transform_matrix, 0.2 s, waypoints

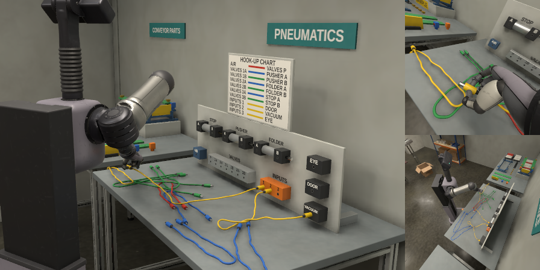R 462 132 921, 12 44 -89, 97 -25 0, 3, tips 15 27 91, 16 48 92, 5 38 53, -8 36 47. Base. Camera -954 -1042 1488, 84 49 -23, 51 -86 1
matrix: 0.222 0.968 0.118 0.462 0.860 -0.252 0.444 0.132 0.460 0.003 -0.888 0.921; gripper: 0.003; thumb: 0.015 0.027 0.091; index: 0.016 0.048 0.092; middle: 0.005 0.038 0.053; ring: -0.008 0.036 0.047
base: 0.000 0.000 0.000

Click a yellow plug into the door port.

matrix: 0.219 0.969 0.114 0.460 0.856 -0.247 0.454 0.131 0.468 -0.002 -0.884 0.921; gripper: 0.000; thumb: 0.017 0.045 0.081; index: 0.018 0.031 0.081
base: -0.013 -0.030 0.002
